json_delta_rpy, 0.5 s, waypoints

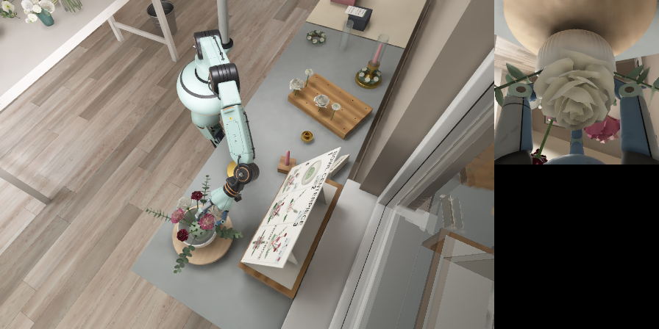R 361 -654 147, -37 -69 -61, 61 -68 40, 53, tips 0 -35 147, 29 17 146, -30 17 146. Base. Camera 760 -884 1236, -30 40 -87, 87 49 -7

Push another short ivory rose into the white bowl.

{"arm": {"position": {"x": 6.3, "y": 11.1, "z": 9.6}, "rotation": {"roll": 0.8, "pitch": -0.3, "yaw": 0.0}, "grip": 0.51, "thumb": {"thumb_x": 0.0, "thumb_y": -7.7, "thumb_z": 0.0}, "index": {"index_x": 12.1, "index_y": 7.7, "index_z": 0.0}, "middle": {"middle_x": -7.3, "middle_y": 4.3, "middle_z": 0.0}}, "base": {"forward": 0.0, "left": -0.2, "turn_left": 0.0}}
